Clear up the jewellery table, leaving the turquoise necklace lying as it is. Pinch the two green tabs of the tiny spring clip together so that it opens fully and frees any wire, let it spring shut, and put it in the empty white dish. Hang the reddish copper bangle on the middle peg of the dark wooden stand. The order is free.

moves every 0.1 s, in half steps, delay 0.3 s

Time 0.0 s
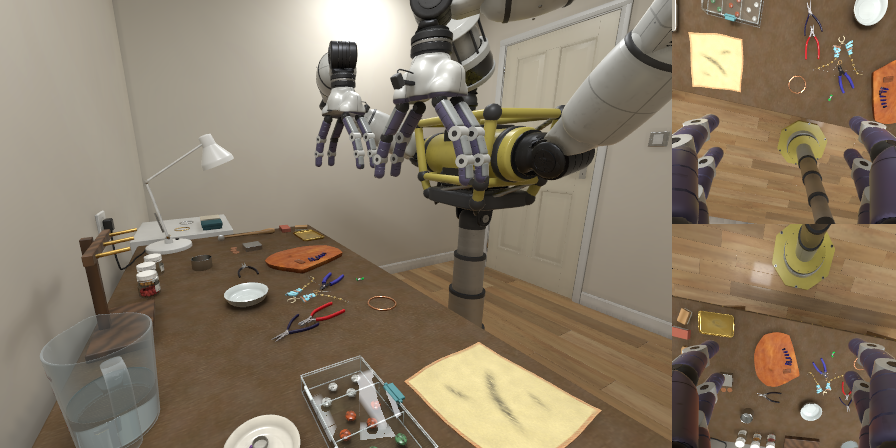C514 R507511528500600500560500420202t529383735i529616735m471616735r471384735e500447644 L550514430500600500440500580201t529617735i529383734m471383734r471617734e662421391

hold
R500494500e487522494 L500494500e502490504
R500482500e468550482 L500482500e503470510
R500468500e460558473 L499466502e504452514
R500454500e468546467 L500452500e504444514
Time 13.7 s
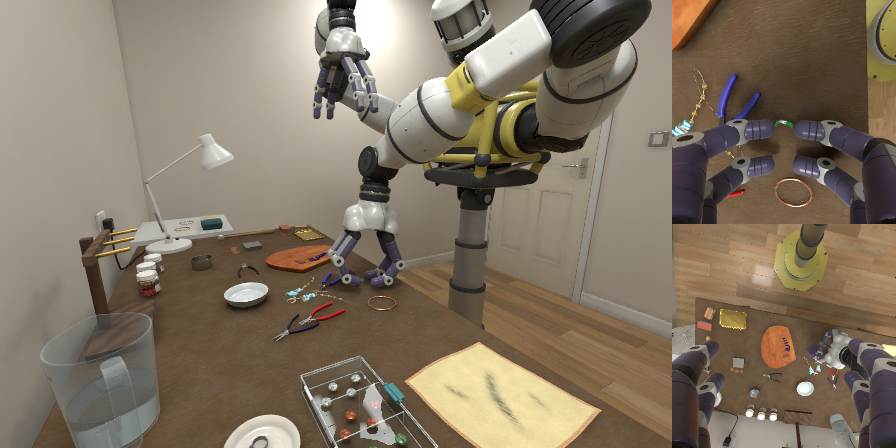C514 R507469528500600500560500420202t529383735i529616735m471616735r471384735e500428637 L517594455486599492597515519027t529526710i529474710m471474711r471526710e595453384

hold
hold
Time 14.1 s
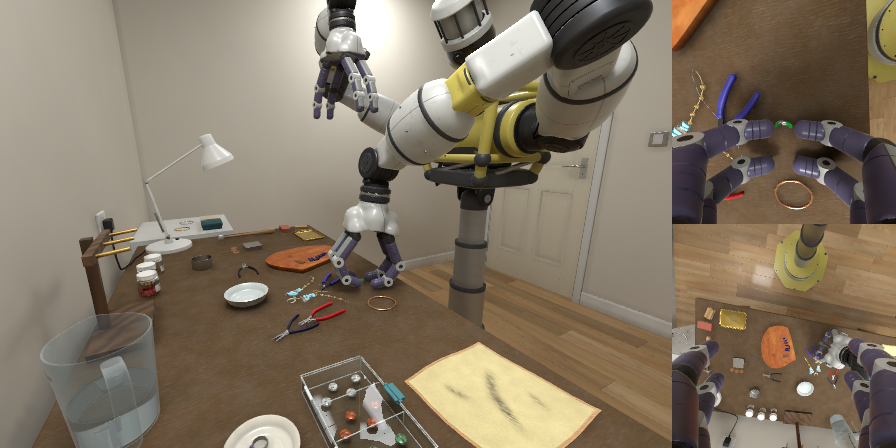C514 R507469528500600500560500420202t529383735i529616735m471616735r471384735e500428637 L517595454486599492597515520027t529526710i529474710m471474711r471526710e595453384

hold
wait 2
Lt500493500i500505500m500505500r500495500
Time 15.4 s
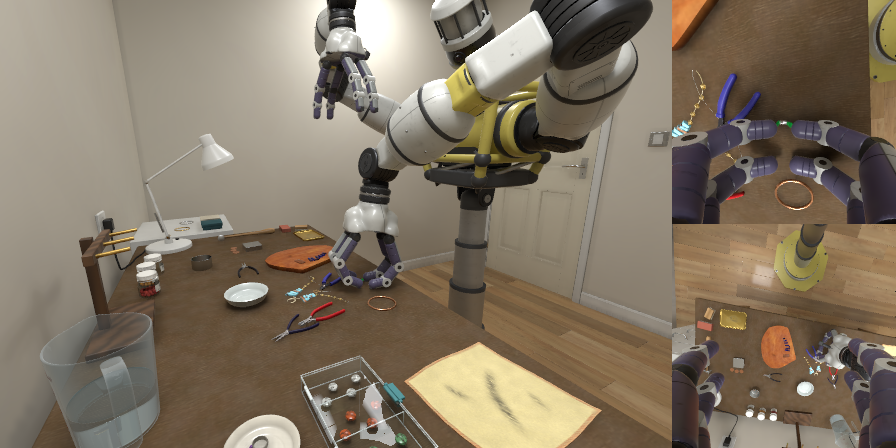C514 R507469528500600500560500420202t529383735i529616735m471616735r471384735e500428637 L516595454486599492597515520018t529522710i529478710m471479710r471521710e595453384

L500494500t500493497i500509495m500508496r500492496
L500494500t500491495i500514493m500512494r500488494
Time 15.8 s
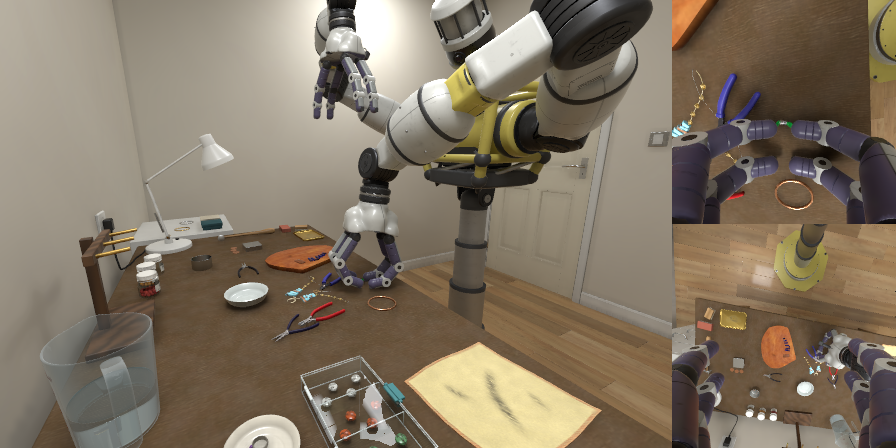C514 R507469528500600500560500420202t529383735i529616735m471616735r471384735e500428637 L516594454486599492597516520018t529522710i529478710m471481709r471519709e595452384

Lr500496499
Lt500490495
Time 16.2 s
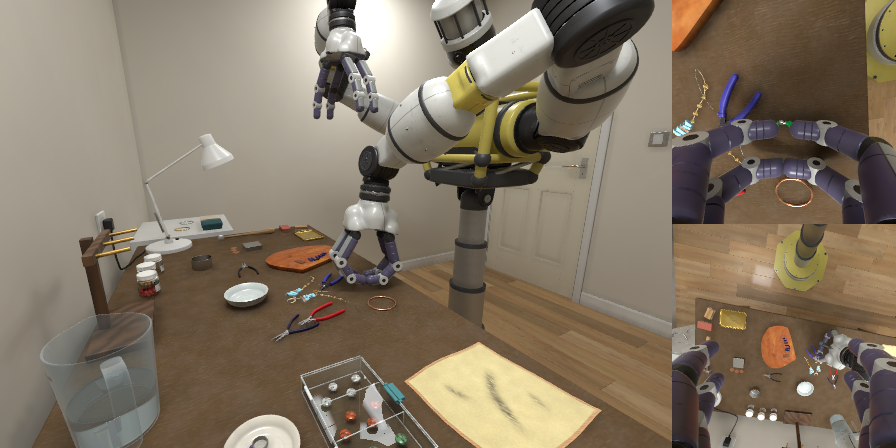C514 R507469528500600500560500420202t529383735i529616735m471616735r471384735e500428637 L516594454486599492597516520015t529520710i529480710m471489705r471511705e596452384

L500504500t500498498i500504498m500501499r500499499
L500506500t500501500i500499500m500499500r500501500
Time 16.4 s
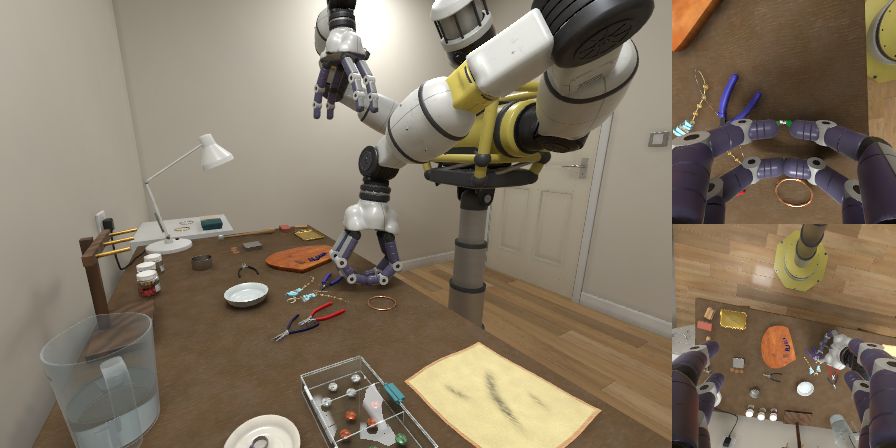C514 R507469528500600500560500420202t529383735i529616735m471616735r471384735e500428637 L516594454486599492597516520014t529520711i529480711m471489706r471511706e595452384

L500506500t500504500i500497500m500497500r500503500
L500504500t500505500i500495500m500495500r500505500
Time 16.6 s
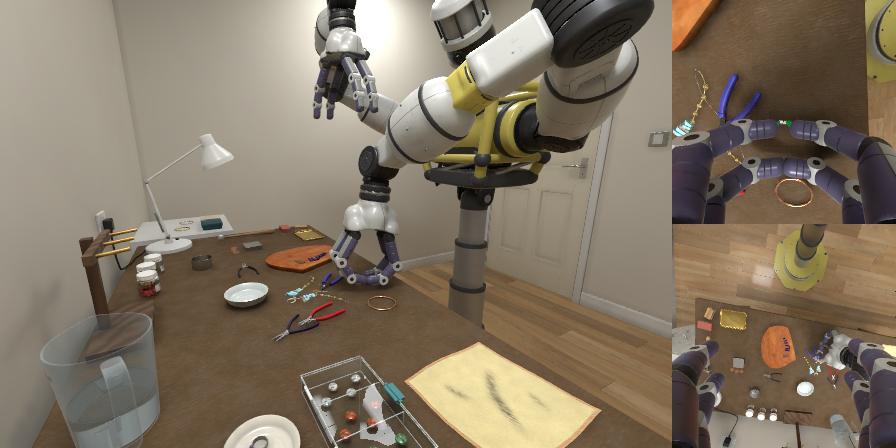C514 R507469528500600500560500420202t529383735i529616735m471616735r471384735e500428637 L516594454486599492597515520014t529520711i529480711m471489706r471511706e595452384

Lr500504500
L500500500t500501500i500499500m500494502r500506502
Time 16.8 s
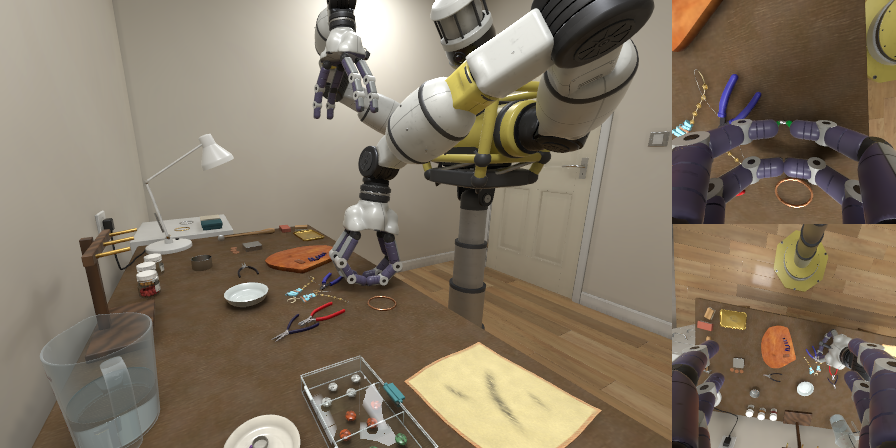C514 R507469528500600500560500420202t529383735i529616735m471616735r471384735e500428637 L517594454486599492597515520016t529521711i529479711m471488706r471512706e595453384

Lt500499500i500502500m500494503r500506503
Lm500494503r500506503
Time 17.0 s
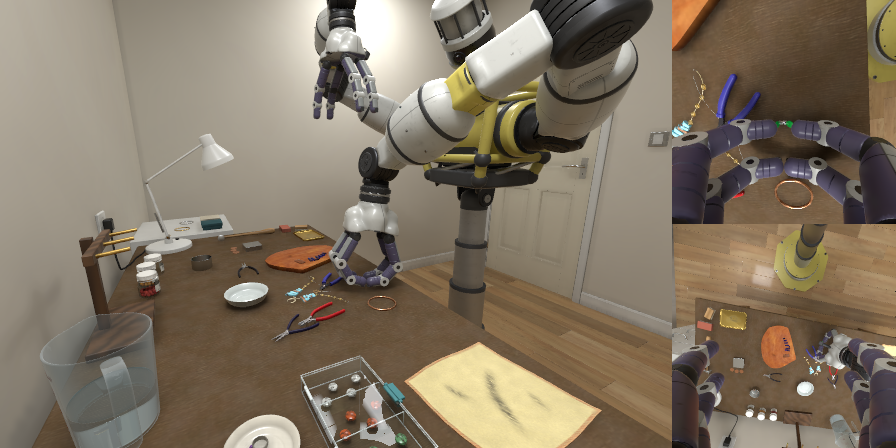C514 R507469528500600500560500420202t529383735i529616735m471616735r471384735e500428637 L516595454486599492597515520022t529524711i529476711m471486706r471515706e595453384

Lt500495500i500505500m500499503r500500503
Lt500496499i500502499m500501501r500499501
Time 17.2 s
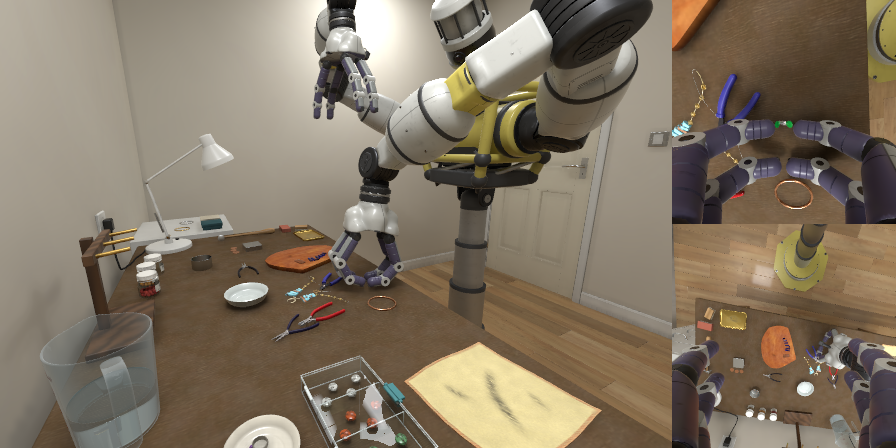C514 R507469528500600500560500420202t529383735i529616735m471616735r471384735e500428637 L516595454486599492597515520024t529525711i529475711m471483707r471518707e595453384

L499502502t500496500i500503500m500502501r500498501
Lt500499499i500502498m500501499r500500499
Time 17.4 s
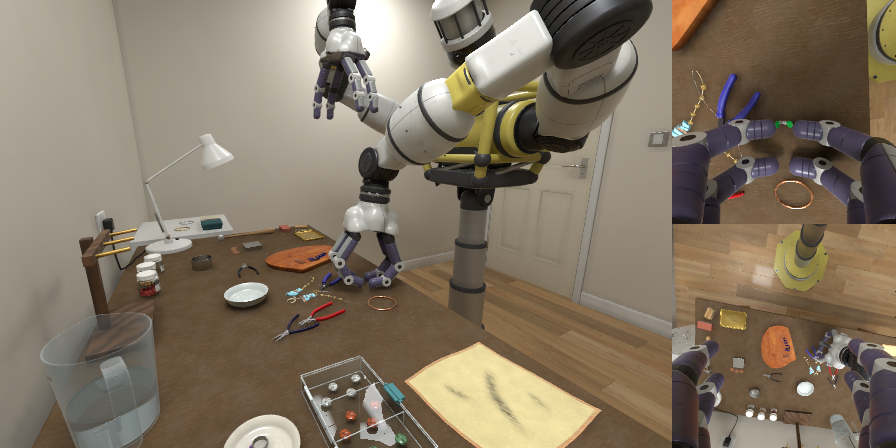C514 R507469528500600500560500420202t529383735i529616735m471616735r471384735e500428637 L516595454486599492597515520021t529524711i529477711m471479709r471521709e595453384

L499500502i500503499r500500499
L500496500
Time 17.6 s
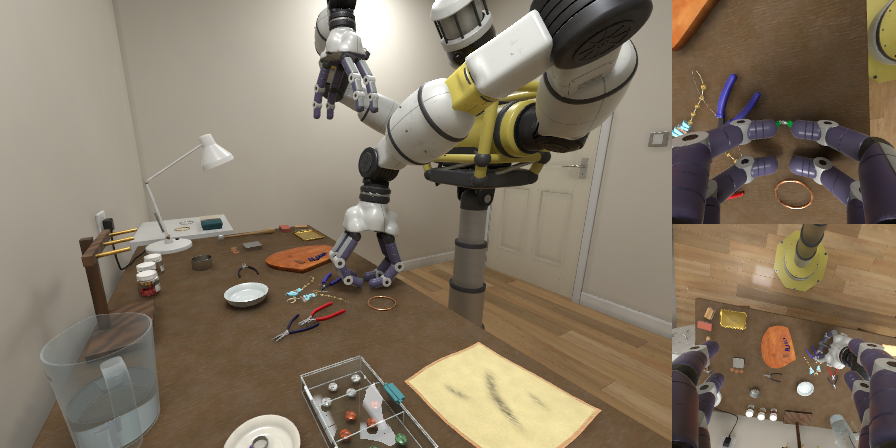C514 R507469528500600500560500420202t529383735i529616735m471616735r471384735e500428637 L516594454486599492597516520017t529521711i529478711m471480710r471520710e595453384

L500490500
L500476500
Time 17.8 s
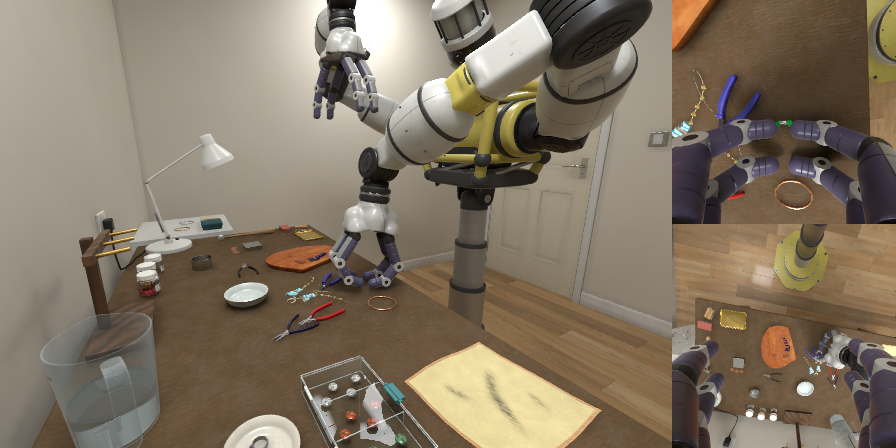C514 R507469528500600500560500420202t529383735i529616735m471616735r471384735e500428637 L516594454486599492597516520016t529520711i529478711m471480710r471520710e595453384

L503462500502500501500
L505444494505500504500
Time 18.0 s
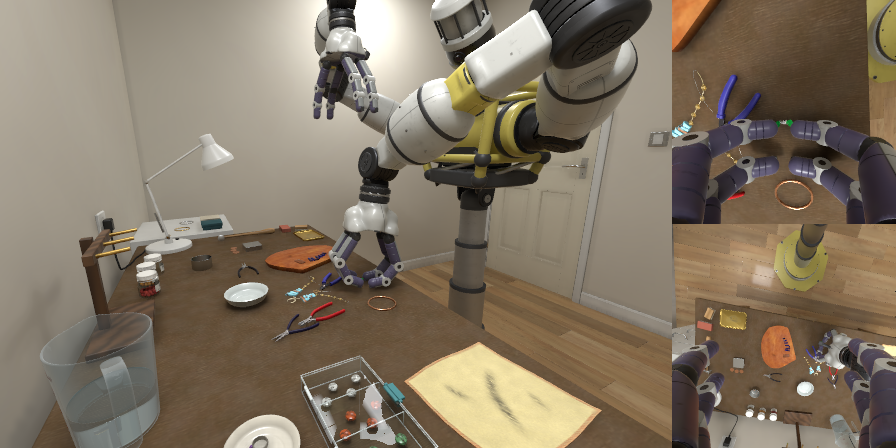C514 R507469528500600500560500420202t529383735i529616735m471616735r471384735e500428637 L516594455486599492597515520016t529521710i529479710m471481709r471520709e595452384

L511434486508500506500
L517430475513500510500e591468462
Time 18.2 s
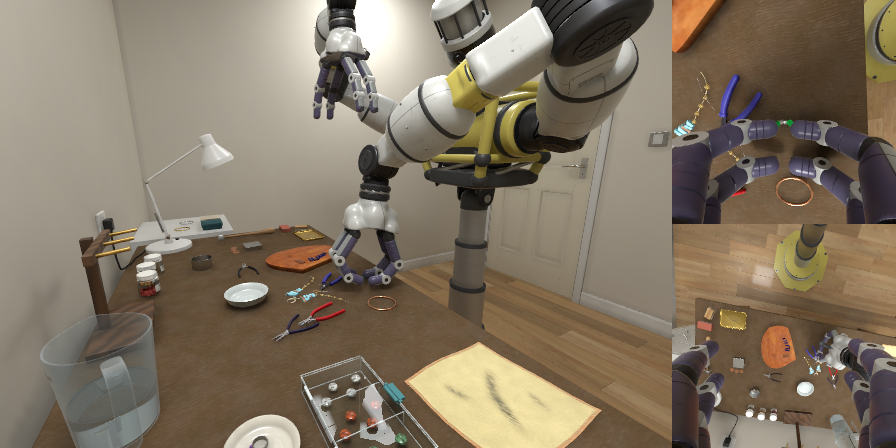C514 R507469528500600500560500420202t529383735i529616735m471616735r471384735e500428637 L516591455485599492597516519016t529521710i529479711m471481709r471520709e597450383

L524430466520500513500e622454459
L529432460525500517500e642456459
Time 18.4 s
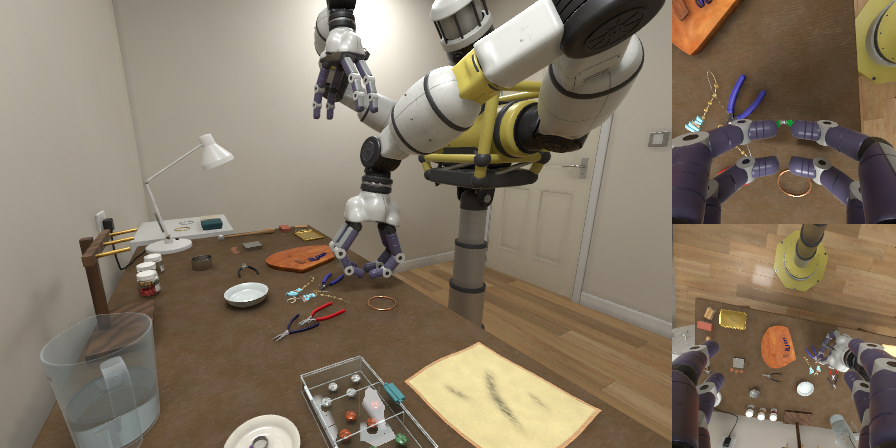C514 R507469528500600500560500420202t529383735i529616735m471616735r471384735e500428637 L517586454484598493597517520016t529521710i529479711m471481709r471520709e600448382

L533438458526498518500e650476458
L532444459526498518500e649498462
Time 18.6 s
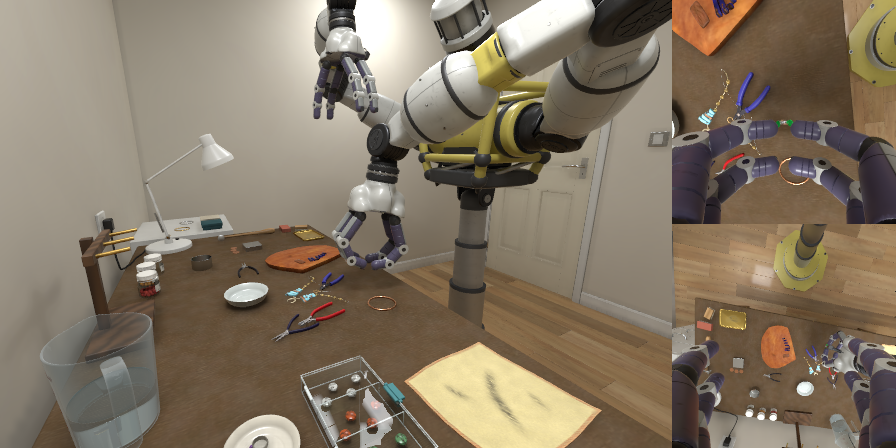C514 R507469528500600500560500420202t529383735i529616735m471616735r471384735e500428637 L519576451478598499596521521016t529521710i529479711m471481709r471520709e617442376

L529450460524500519500e643516467
L529452460522500517500e639528472
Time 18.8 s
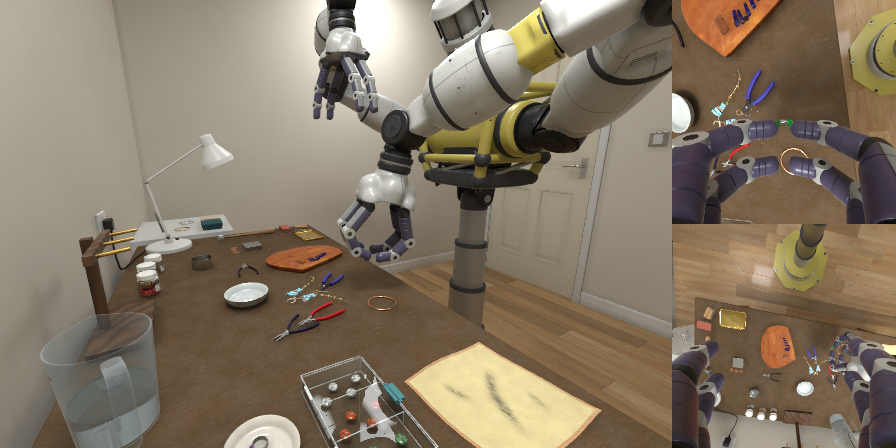C514 R507469528500600499560499420202t529383735i529616735m471616735r471384735e500428637 L522569447471595509594526523016t529521710i529479711m471481709r471520709e634439371

L527456463522500515500e624538478
L522462469519500512500e607562477
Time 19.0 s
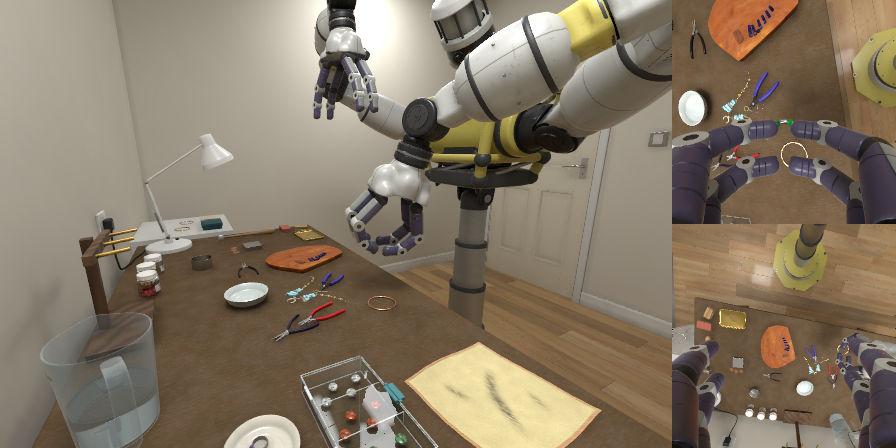C514 R507469528500600499560499420202t529383735i529616735m471616735r471384735e500428637 L525562443464591518591531526016t529521710i529479711m471481709r471520709e650441367

L518468471516500512500
L518472471514498511500
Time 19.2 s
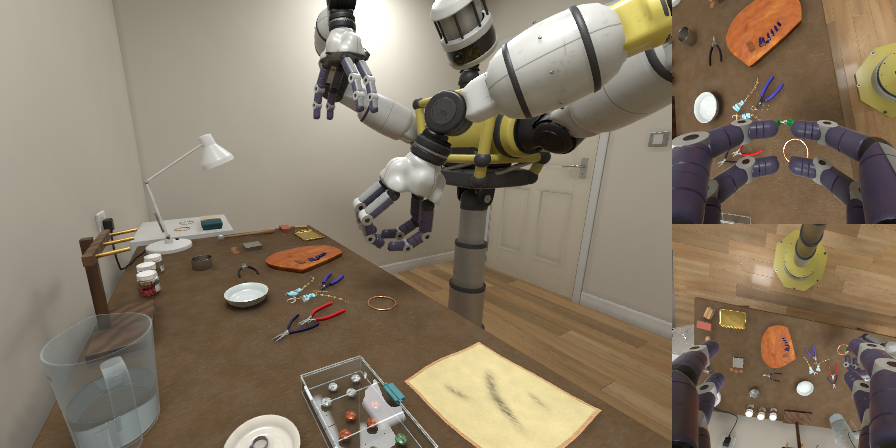C514 R507469528500600499560499420202t529383735i529616735m471616735r471384735e500428637 L528557439457587526589535529016t529521710i529479710m471481709r471520709e665446364

L514478473514498511500e573590491
L510482475513500510500e562586496
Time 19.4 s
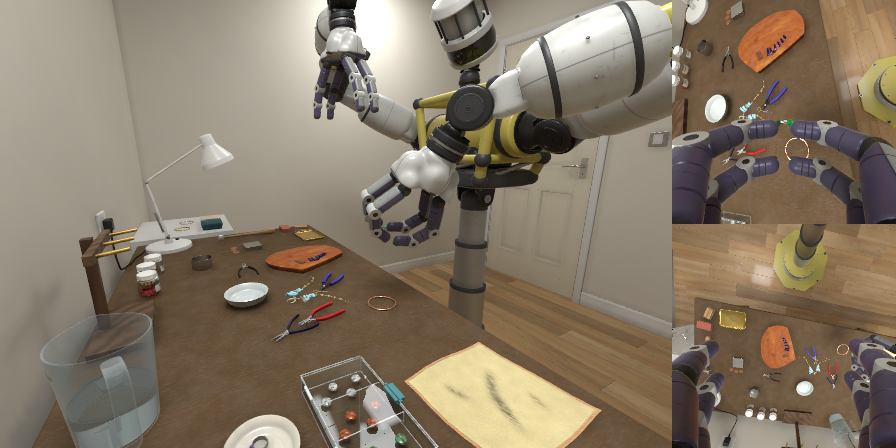C514 R507469528500600499560500420202t529383735i529616735m471616735r471384735e500428637 L530552436453582532587538531016t529521710i529479710m471481709r471520709e676457361

L508486473510500510500e554594499
L509486472510498510500
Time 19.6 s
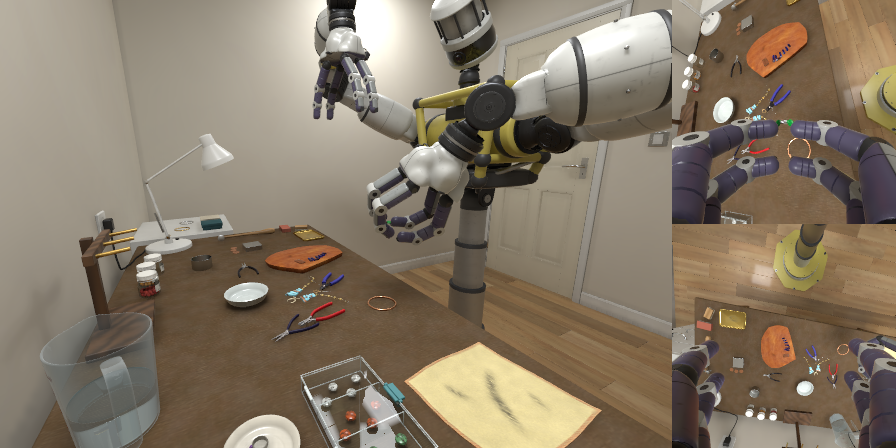C514 R507469528500600500560500420202t529383735i529616735m471616735r471384735e500428637 L532549433449578537585540534016t529521710i529479710m471481709r471520709e685467360

L502494471510498513500
L493510464509498515500e533640516
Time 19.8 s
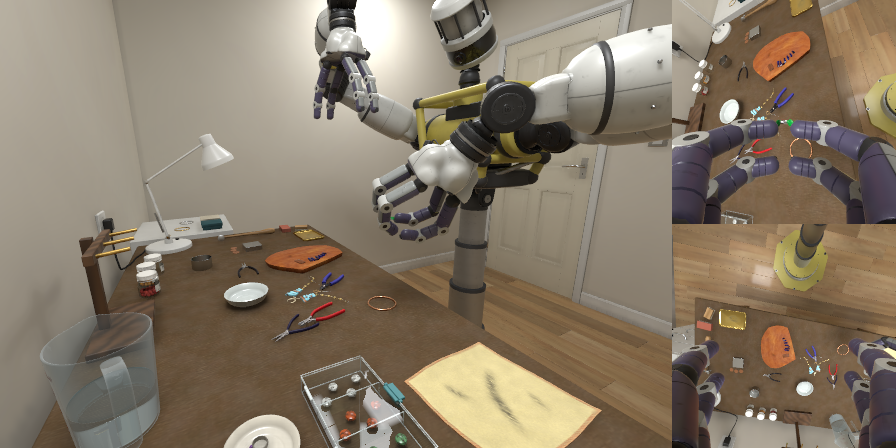C514 R507469528500600500560500420202t529383735i529616735m471616735r471384735e500428637 L533547432447575540584542535016t529521710i529479710m471481709r471520709e688473360

L486520456508498516500
L483522454508498516500
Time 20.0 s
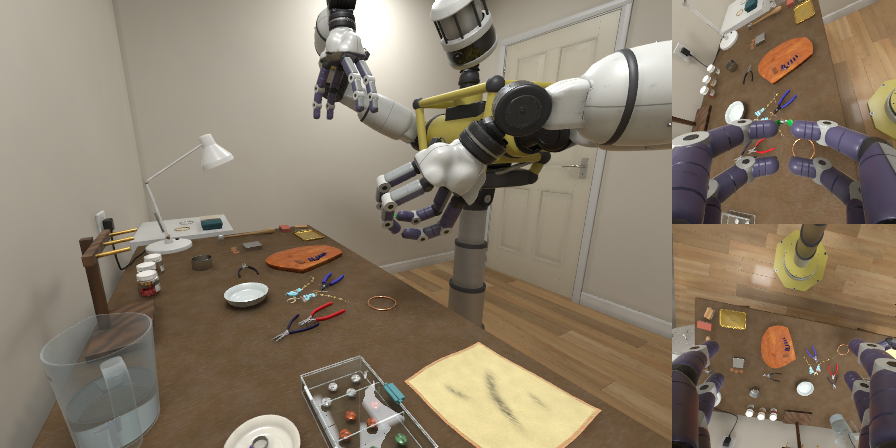C514 R507469528500600500560500420202t529383735i529616735m471616735r471384735e500428637 L534544428442570543581544537016t529521710i529479710m471481709r471520709e697494361

L472540448505496519500
L456560443500494520500
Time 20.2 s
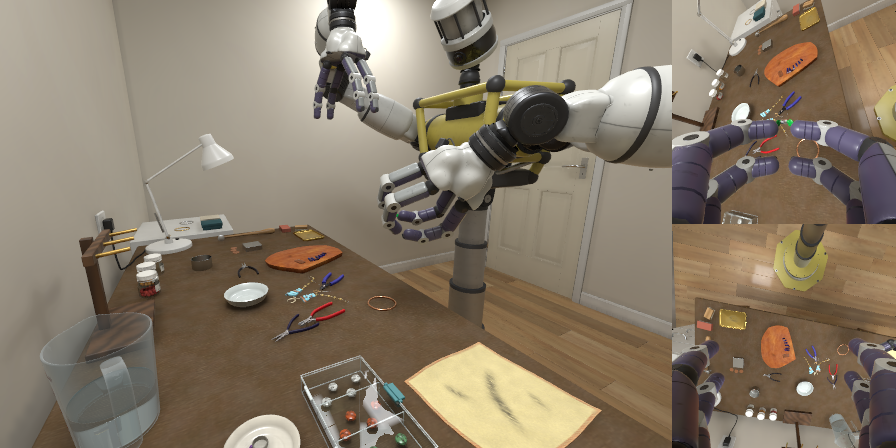C514 R507468527500600500560500420202t529383735i529616735m471616735r471384735e500428637 L533545425439566544579547539016t529521710i529479710m471481709r471520709e698502362

L450558453496494515500
L454538471495494506500
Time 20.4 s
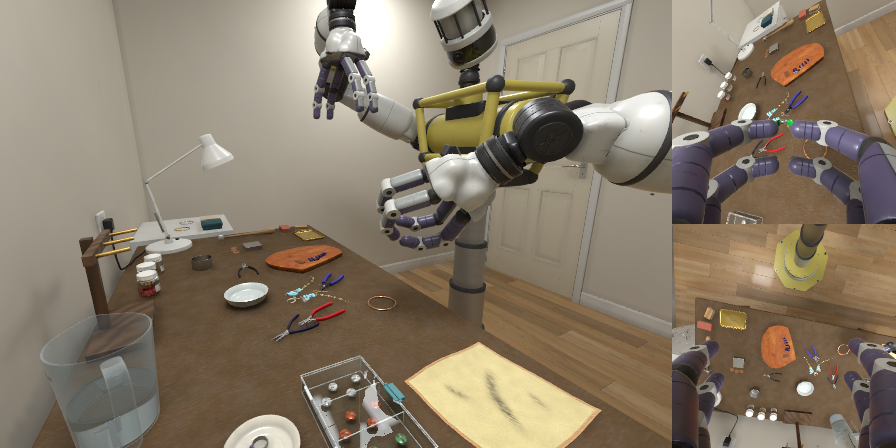C514 R507469528500600500560500420202t529383735i529616735m471616735r471384735e500428637 L530548419434559547575552541016t529521710i529479710m471481709r471520709e701519366

L461526482493492499500e472472483
L462524483491492498500e469462481
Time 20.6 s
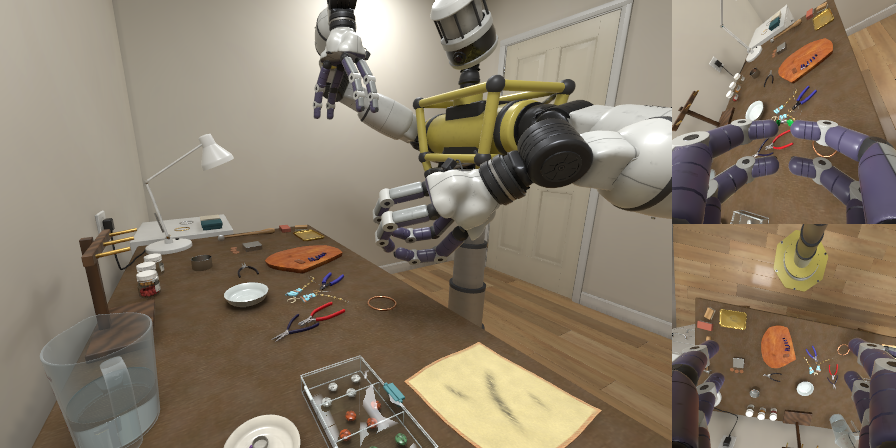C514 R507469527500600500560500420202t529383735i529616735m471616735r471384735e500428637 L524555413429554546571557542016t529521710i529479710m471481709r471520709e700524367

L466520488491494498500e470478486
L471510495492494494500e467490490
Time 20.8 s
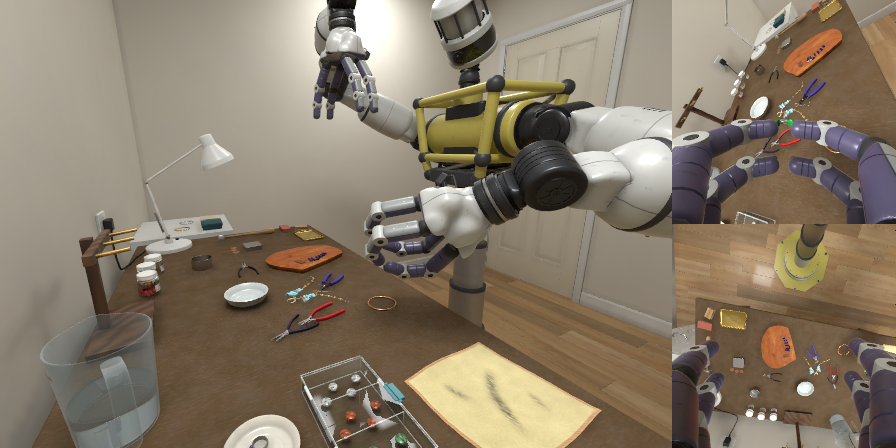C514 R507469528500600500560500420202t529383735i529616735m471616735r471384735e500428637 L519558411428553545569559542016t529521710i529479710m471481709r471520709e696523365

L476504501492494491500
L476502504492494491500
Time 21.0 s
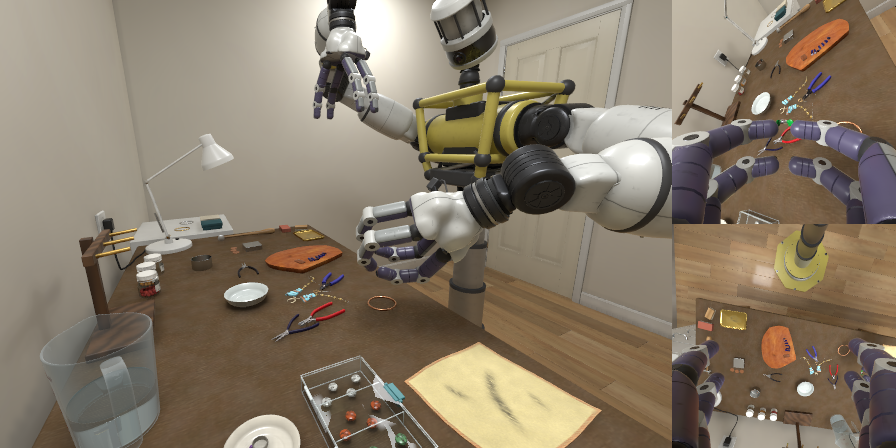C514 R507468528500600500560500420202t529383735i529616735m471616735r471384735e500428637 L515561409428555542569560541016t529521710i529479710m471481709r471520709e692521364

L476502504493494492500
L475502506495496491500
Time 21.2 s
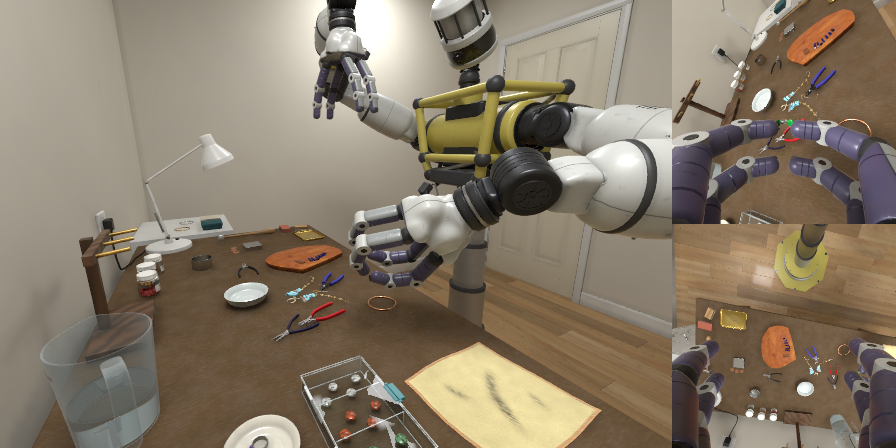C514 R507469527500600500560500420202t529383735i529616735m471616735r471384735e500428637 L512562409428558539570559541016t529521710i529479710m471481709r471520709e688522363

L475502506495496491500
L468502508493496489500
